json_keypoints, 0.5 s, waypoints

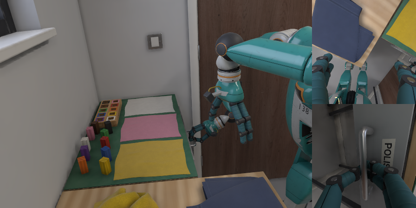R 278 -526 705, 81 -37 -46, 42 -18 89, 0, tips 0 -4 143, 12 0 143, -12 0 143. L 433 -88 1031, 0 0 -100, 0 -100 0, 126, tips 0 75 145, 12 -74 147, -12 -74 147. Base. Camera 885 411 1415, -38 -83 -41, -89 45 -10
{"right": {"points": [181.2, -481.8, 759.8, 273.9, -524.5, 695.9, 282.3, -528.1, 713.7], "thumb": [0.0, -4.3, 142.8], "index": [11.5, 0.3, 143.0], "middle": [-11.5, 0.2, 143.0]}, "left": {"points": [432.6, -87.8, 1151.0, 432.6, -160.8, 1031.0, 432.6, -14.7, 1031.1], "thumb": [0.0, 75.1, 145.4], "index": [11.5, -74.1, 146.5], "middle": [-11.5, -74.1, 146.5]}, "base": [0.0, 0.0, 0.000]}

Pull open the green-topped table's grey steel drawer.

{"right": {"points": [27.9, -410.1, 761.9, 120.4, -452.6, 697.6, 128.9, -456.3, 715.4], "thumb": [0.0, 21.0, 125.6], "index": [11.5, -15.4, 133.5], "middle": [-11.5, -15.4, 133.4]}, "left": {"points": [431.9, -86.9, 1151.0, 431.8, -160.0, 1031.1, 431.9, -13.9, 1031.0]}}
